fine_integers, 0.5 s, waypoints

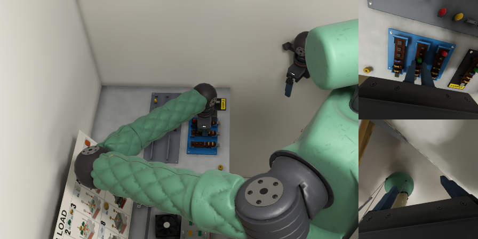R 425 -465 977, 1 1 -100, 1 -100 -1, 110. L 589 -126 886, 0 0 -100, 63 -78 0, 15. Base. Camera -105 630 2359, 44 -40 -80, -73 -68 -6
42530,-46523,97743,-31327,-163,-119,11000,58948,-12624,88634,-29625,-10433,11,1460,0,0,0

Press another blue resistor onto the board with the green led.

42423,-46483,97810,-31318,-163,-131,11000,58975,-12599,88592,-29626,-10439,4,2960,-3,4,3
